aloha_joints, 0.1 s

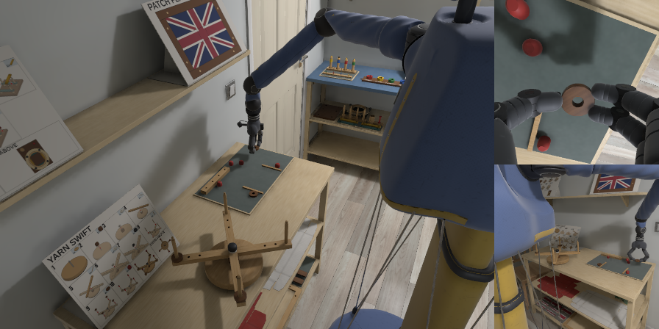R joints 87 54 -127 82 -51 3 -151, 742 -563 66, 0 0 -100, 2 -100 0, 32, tips 0 -28 158, 15 27 160, -15 26 160. Torso joints 948. Base. Camera 282 993 1112, 25 -78 -58, -96 -28 -4
[1.524, 0.945, -2.212, 1.439, -0.894, 0.045, -2.643, 0.21, 0.000, -0.028, 0.158, 0.015, 0.027, 0.160, -0.015, 0.026, 0.160, 0.948, 0.000, 0.000, 0.000]

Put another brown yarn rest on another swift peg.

[1.555, 0.956, -2.195, 1.585, -0.942, -0.021, -2.574, 0.11, 0.000, -0.024, 0.156, 0.015, 0.022, 0.158, -0.015, 0.023, 0.159, 0.947, 0.000, 0.000, 0.000]
